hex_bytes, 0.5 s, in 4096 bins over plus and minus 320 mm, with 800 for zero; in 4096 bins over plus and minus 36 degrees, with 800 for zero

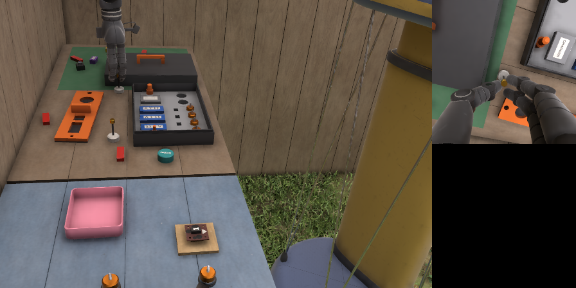R -287 545 1296, 2 100 -2, 37 -3 -93, 4, tips 0 -15 177, 15 14 179, -15 9 178. Base. Camera 1412, 4 52 85, 100 -7 0

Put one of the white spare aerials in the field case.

8028027AB800800800FF98008217F18007DE7F58007E77F6800800800
